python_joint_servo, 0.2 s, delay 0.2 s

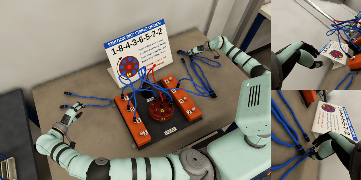R joints 65 47 -38 53 -102 58 85, 716 -281 62, 49 -8 -87, 32 94 9, 28, tips 13 19 104, 20 59 105, 6 60 105. L joints 93 95 -120 57 -114 -96 -85, 524 513 242, 49 -57 -66, -40 52 -75, 22, tips 13 -22 105, 20 -57 105, 5 -57 105. Torso joints 211. Base. Camera 4 460 1052, 52 -22 -83, -43 -90 -3
right.servo_j([1.128, 0.821, -0.663, 0.931, -1.782, 1.013, 1.481])
right.gripper.move(0.028)
right.move_thumb(0.013, 0.019, 0.104)
right.move_index(0.020, 0.059, 0.105)
right.move_middle(0.006, 0.060, 0.105)
left.servo_j([1.629, 1.657, -2.094, 0.996, -1.996, -1.673, -1.480])
left.gripper.move(0.022)
left.move_thumb(0.013, -0.022, 0.105)
left.move_index(0.020, -0.057, 0.105)
left.move_middle(0.005, -0.057, 0.105)
torso.move(0.211)
base.move(0.000, 0.000, 0.000)

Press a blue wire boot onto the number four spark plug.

right.servo_j([1.119, 0.811, -0.660, 0.915, -1.774, 1.003, 1.463])
right.move_thumb(0.013, 0.019, 0.105)
right.move_index(0.020, 0.060, 0.106)
right.move_middle(0.006, 0.060, 0.104)
left.move_index(0.020, -0.057, 0.106)
